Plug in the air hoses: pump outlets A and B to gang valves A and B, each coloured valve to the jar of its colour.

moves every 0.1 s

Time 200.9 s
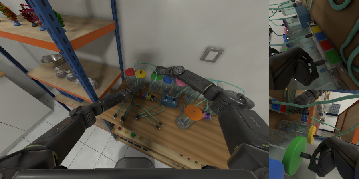C549 R546615401499555584400493503000t515531591i516545592m506538553r491536547l482535543e591576296 L504652386503548588400501502000t515463589i515449590m506462553r491464547l482465542e438601296 E500549

R499495500 Le499510491
L498499498
hold
Rt503523483i505479482
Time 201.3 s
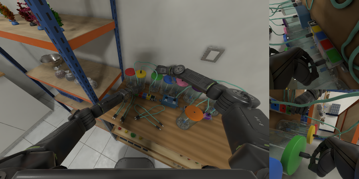C549 R546614399499555583400493503000t515531591i516544592m506538553r491536547l482535543e592574295 L504651385502549587400501502000t515463589i515449590m506462553r491464547l482465542e437604292 E500549

Rt504524482i506478481
Rt504525481i506477480
hold
L499500497
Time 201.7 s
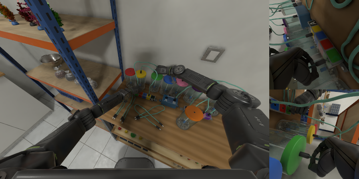C549 R546614399499555583400493503000t515531591i516544593m506538553r491536547l482535543e592574294 L504651385502548587400500502000t515463589i515449590m506462553r491464547l482465542e437604292 E500549

Ri506477479 L498498496
L498504496
L500516497
L499521499
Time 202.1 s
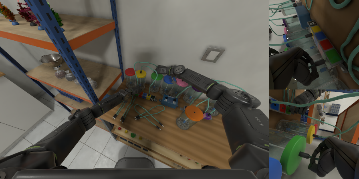C549 R546614399499555584400493503000t515531592i516544593m506538553r491536547l482535543e593574295 L504652385503548588400501503000t515463589i515449590m506462553r491464547l482465542e437603293 E500549

L496520499
Rt504525480 L497513497t506476479
L498502495i506526483
L497497495t506477481
